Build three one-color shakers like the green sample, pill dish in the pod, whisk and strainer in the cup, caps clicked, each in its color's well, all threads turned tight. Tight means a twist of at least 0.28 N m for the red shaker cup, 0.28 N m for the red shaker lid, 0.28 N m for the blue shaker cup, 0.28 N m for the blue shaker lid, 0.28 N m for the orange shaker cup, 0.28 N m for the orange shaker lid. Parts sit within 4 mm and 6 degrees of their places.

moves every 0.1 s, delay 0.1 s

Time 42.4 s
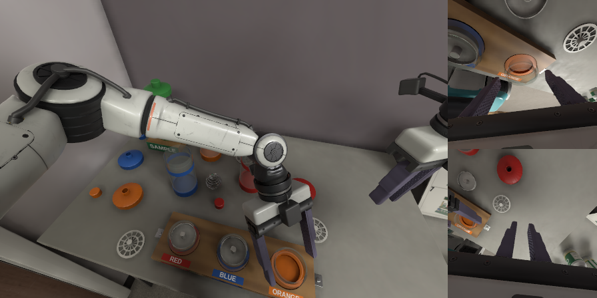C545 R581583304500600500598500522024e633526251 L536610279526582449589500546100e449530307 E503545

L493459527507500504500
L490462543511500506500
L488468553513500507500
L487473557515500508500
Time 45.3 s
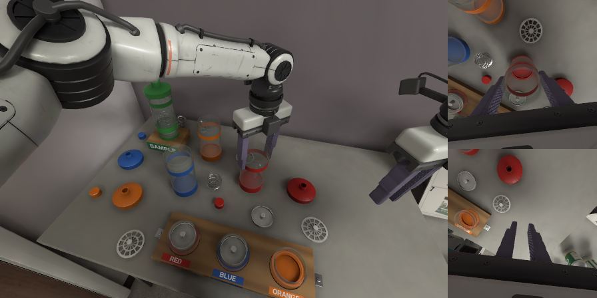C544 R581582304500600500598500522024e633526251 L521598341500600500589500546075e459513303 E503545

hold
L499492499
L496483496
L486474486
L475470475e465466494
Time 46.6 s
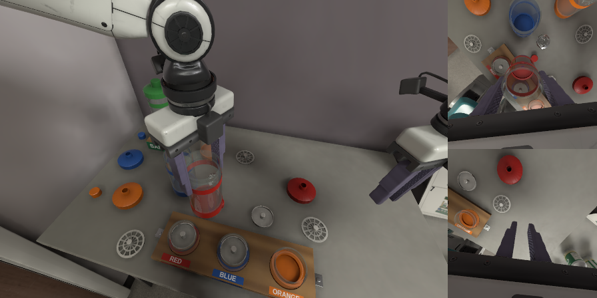C545 R581582304500600500598500522024e633526251 L487575309500600501561499579075e421485288 E503545

L468504470499460500500e477485473
L475513476499469500500
L486517486499482501500
L495515496
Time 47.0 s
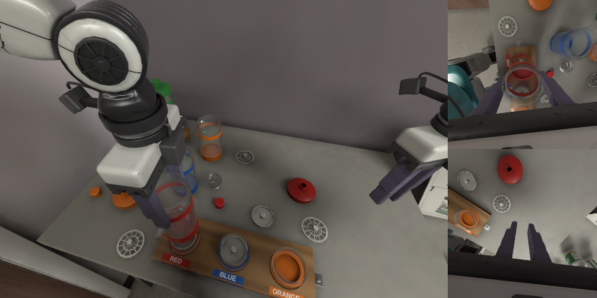C544 R581582304500600500598500522024e633526251 L475579296500600500510500600075e410478277 E503545

L500508500500499500500
hold
L500500500
hold
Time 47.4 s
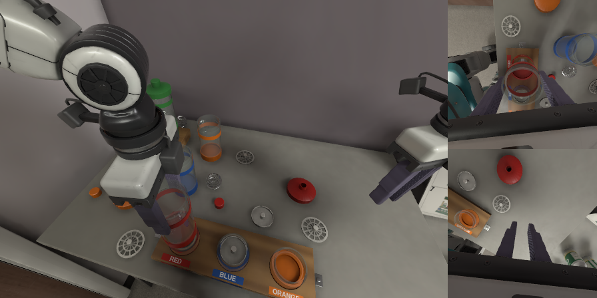C544 R581582304500600500598500522024e633526251 L474581296500600500509500600075e411478277 E503545

hold
L502500499
L503500498
L503501499
L501502500
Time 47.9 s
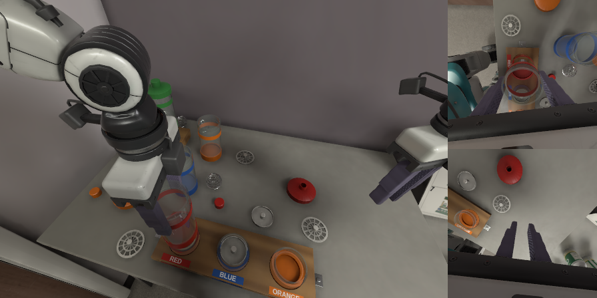C544 R581582304500600500598500522024e633526251 L475581296500600500509500600075e411478277 E503545

L500504500
L500506500
L500507500
L500507500
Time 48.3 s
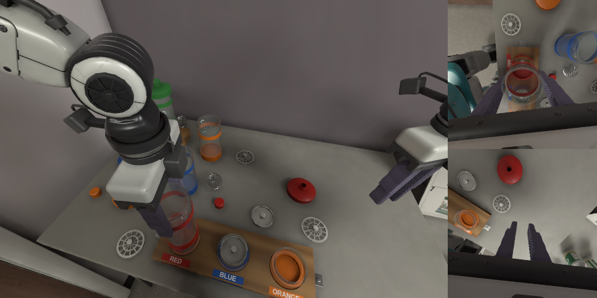C544 R581582304500600500598500522024e633526251 L475583296500600500509500600075e412478279 E503545

L500506500
L500506500
hold
hold
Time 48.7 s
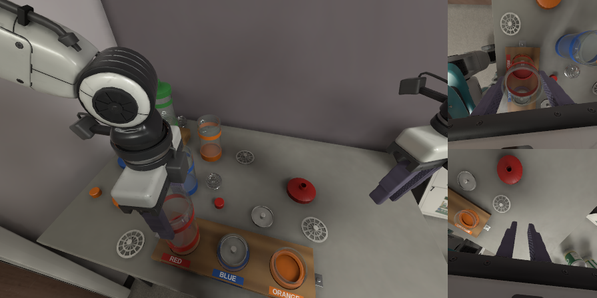C544 R581582304500600500598500522024e633526251 L475586296500600500509500600075e413479280 E503545

R495495501 L500505500500512500500
R488490502500500500503 L500507500500525500500
R471498505 L499508500500539500500e494512509
R455510508 L499508500500550500500e493515510
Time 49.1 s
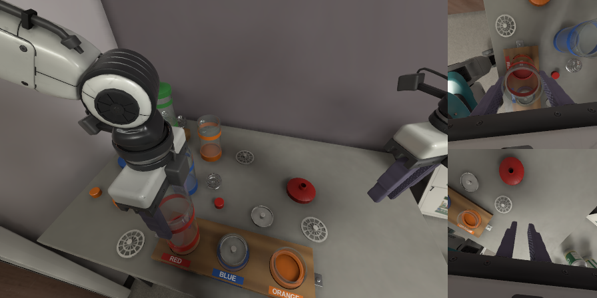C544 R579580304500600500598500522024e632525253 L475586296500600500526500596075e412481282 E503545

R447520509 L499508500500555500500e491518511
R446526509 L499508500500556500500e492518511
R446530509 L499508500500556500500e493517510
R447532509 L499508500500556500500e493517509
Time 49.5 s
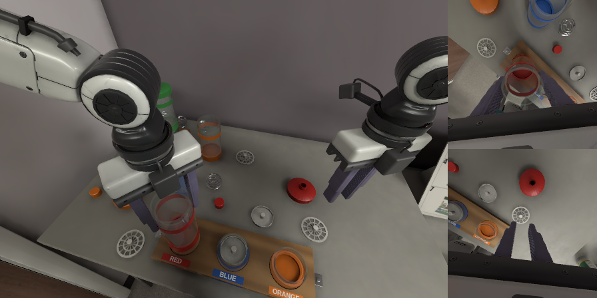C544 R558588308501600500598499522027e622524271 L475586296500600500587500550075e408487285 E503545

R448535509 L499508500500556500500e493517508
R451537509 L499508500500556500500e494516508
R460538508 L499508500500556500500e494516508
R470537506 L499508500500556500500e495515507
